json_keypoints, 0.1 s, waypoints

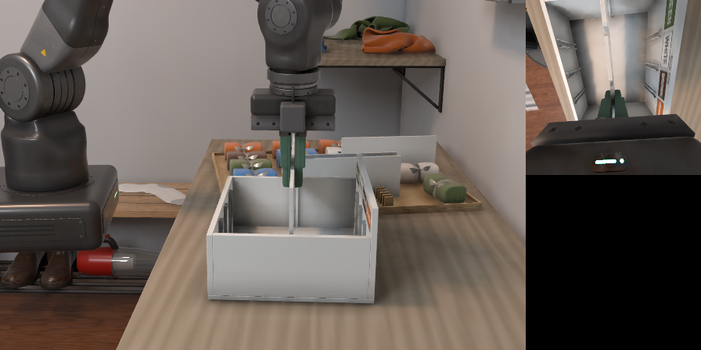R 472 -330 142, 1 6 -100, 99 -13 0, 4. Base. Camera 363 -1267 419, 7 96 -28, 100 -7 0
{"arm": {"points": [470.5, -337.0, 262.2, 459.6, -328.7, 142.3, 483.8, -331.9, 142.4]}, "base": [0.0, 0.0, 0.000]}

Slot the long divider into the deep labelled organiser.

{"arm": {"points": [471.4, -332.4, 241.5, 462.1, -323.6, 121.8, 482.3, -326.3, 121.8]}, "base": [0.4, 0.5, 0.000]}
